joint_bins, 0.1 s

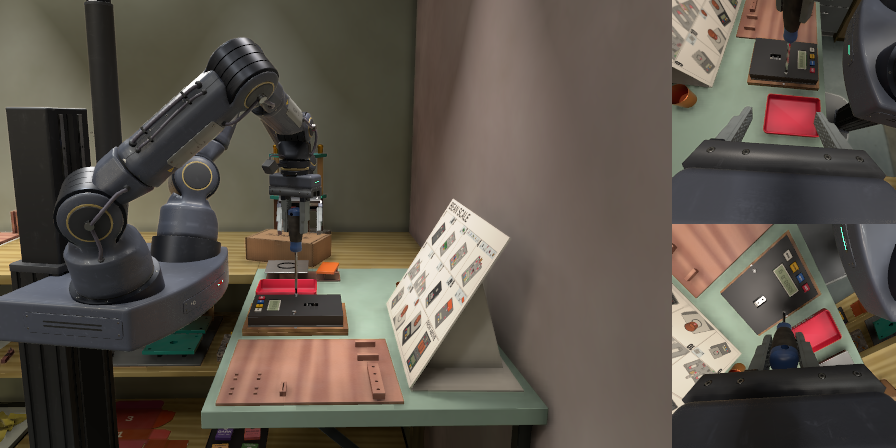R joints -26 56 45 91 -48 73 -164, 327 149 199, 0 0 -100, -95 31 0, 33. L joints 31 16 -21 118 29 66 -150, 296 315 159, 14 -69 -71, -98 -20 0, 89. Torso joints 567. Base. Camera 616 -1023 443, -16 97 -19, 99 17 1

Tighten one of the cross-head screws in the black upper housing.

123 125 120 128 135 124 166 0 128 128 128 128 128 128 128 207 128 128 128 128
